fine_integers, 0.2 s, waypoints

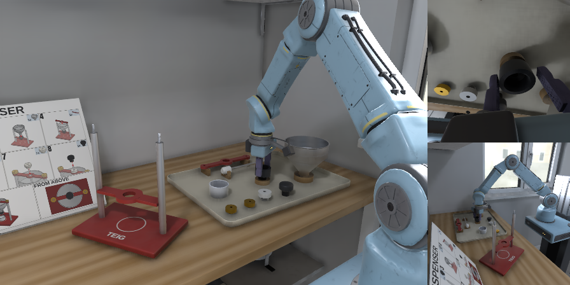R 577 -174 49, -1 0 -100, 41 -91 -1, 56. Base. Camera -119 508 441, 77 -57 -30, -59 -81 1
57654,-17441,4872,-30661,-6622,71,5598,0,0,0

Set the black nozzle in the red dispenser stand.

57685,-17632,4720,-30679,-6603,30,955,3,-29,6
